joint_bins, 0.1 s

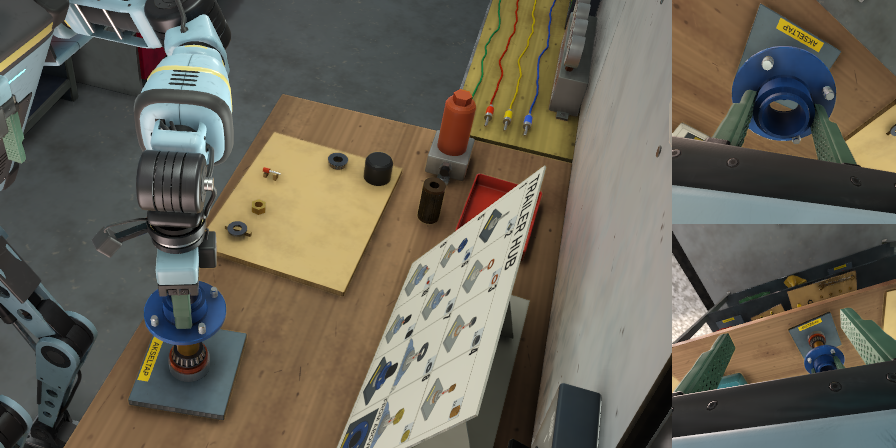R joints 150 42 -78 127 -47 100 -88, 286 -156 331, 0 0 -100, 0 100 0, 110. L joints 131 -7 -102 66 110 -84 97, 507 -95 159, 0 0 -100, -45 89 0, 56. Torso joints 422. Base. Camera 889 -693 992, -21 68 -70, 93 36 7

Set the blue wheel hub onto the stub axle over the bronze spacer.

127 128 128 129 128 128 128 255 124 127 123 129 126 134 129 103 129 128 128 128
